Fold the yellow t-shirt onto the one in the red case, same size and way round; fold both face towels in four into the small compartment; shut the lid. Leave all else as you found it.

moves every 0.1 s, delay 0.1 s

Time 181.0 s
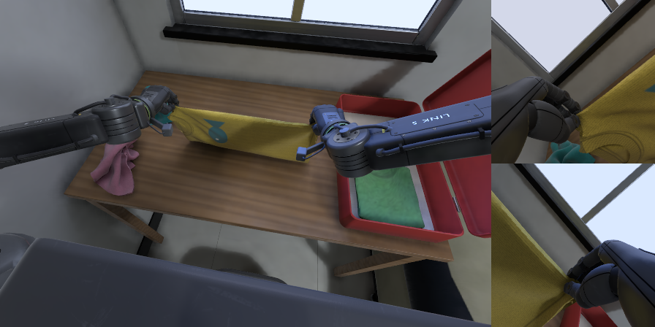C559 R544606343507591541497459591000t513541602i518549606m504546605r489541602l476542592e601532283 L450606360508591541484542411000t514454599i521450606m504454604r490458602l477456592e380560281 E510558

hold
hold
hold
hold
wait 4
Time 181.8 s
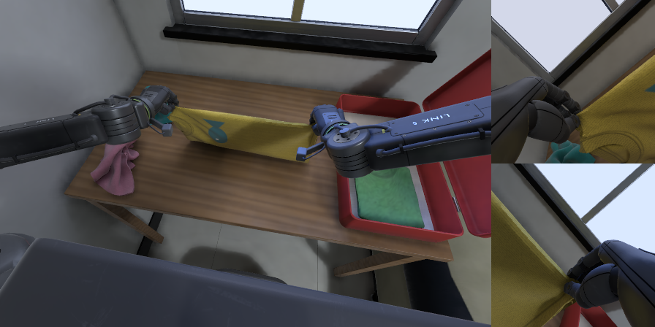C559 R544605343507591541497459591000t513541602i518549606m504546605r489541602l476542592e601532284 L450605360508591541484542411000t514454599i521450606m504454604r490458602l477456592e380560281 E510558

R500504494e502510500 L500504494
R498510489e507521499 L499510489
R497518481e511535497 L498517481
R496523476e510540497 L497522476
R496527472e509543496 L496526473
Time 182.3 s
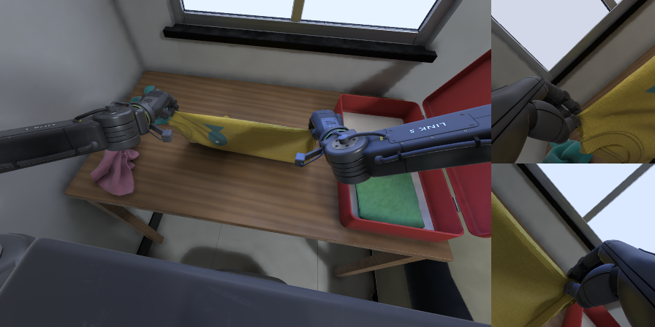C559 R543608340508591541497459591000t513541602i518549606m504546605r489541602l476542592e603537283 L449608358508591541484542411000t514454599i521450606m504454604r490458602l477456592e379560279 E510558

R496528472e507544494 L495528472e497502492
R496525476500501500500e506541493 L496525476e497504492
R497520480e506535492 L497520480
R494517482500500501500e510550480 L497516482
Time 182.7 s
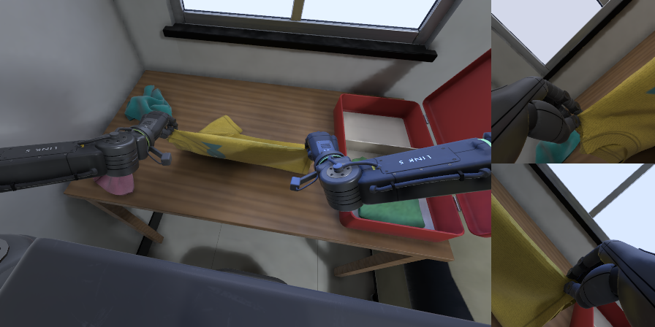C559 R542617331508591541498459591000t513541602i518549606m504546605r489541602l476542592e606552281 L448617349508590542484543411000t514454599i521450606m504454604r490458602l477456592e377560276 E510558

R495518481e514574459 L497517481
R498522478501500501500e513584445 L497521478
R501525475501501500500e506572446 L497525474
R500528472e499554456 L496528472
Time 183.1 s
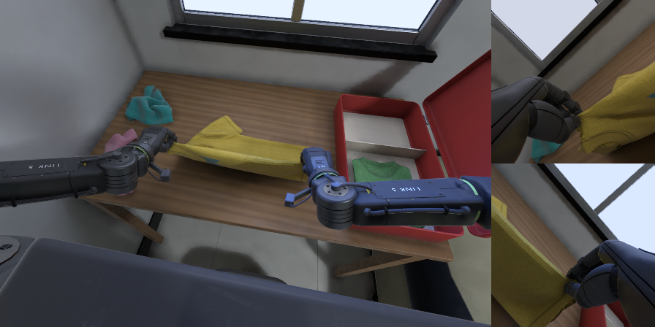C559 R539624325507591541498459591000t513541602i518549606m504546605r489541602l476542592e609574271 L446624343508591542484543411000t514454599i521450606m504454604r490458602l477456592e377562274 E510558

R497529472501501500500e496540465 L495528472
R495529472e495531471 L495528473
R495527473e494525476 L495526474
R496524475e495520478 L496524475
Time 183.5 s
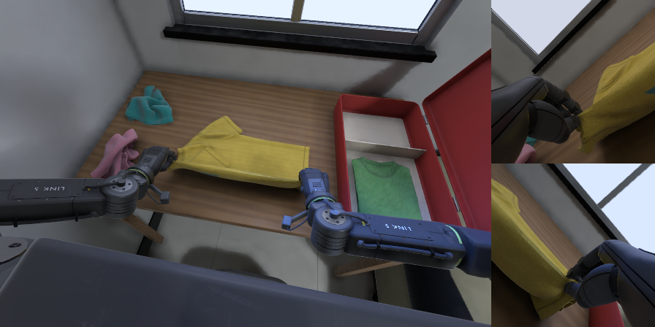C559 R539634316508591541499459591000t513541602i518549606m504546605r489541602l476542592e608590257 L445634334508590542484543411000t514454599i521450606m504454604r490458602l477456592e377564272 E510558

R496522477e495519477 L496522477
R497520479e495518476 L497520478
R497517481e495516477 L497517481
R498513485e496512481 L498513484499501501500
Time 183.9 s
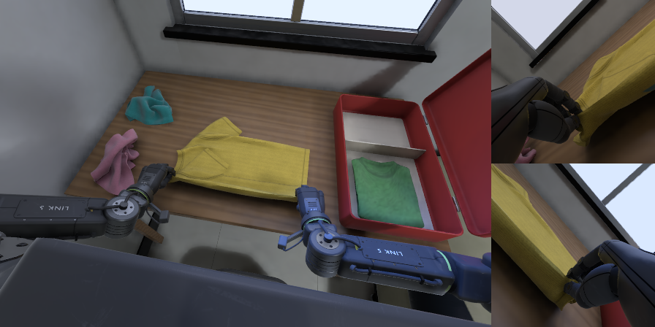C558 R537642308508591541499459591000t513541602i518549606m504546605r489541602l476542592e606597249 L443642326508590542484543411000t514454599i521450606m504454604r490458602l477456592e377567271 E510558

R498508489e497508487 L498508490
R500505494 L499504494
R500502497 L500501498500500500500
L500500499
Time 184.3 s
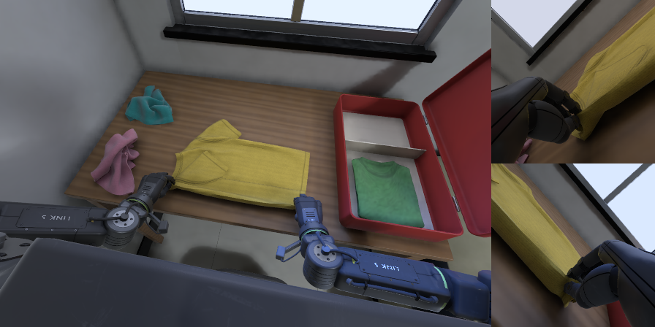C558 R536646304508591541499458591000t513541602i518549606m504546605r489541602l476542592e605600244 L442646322508591541483542411000t514454599i521450606m504454604r490458602l477456592e377568270 E510558

hold
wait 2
R500500497500499500500 L500499497
R500500494499498499500e501501493 L500500494499500500500
R500500490498497499500e502501489 L499500490498500500500
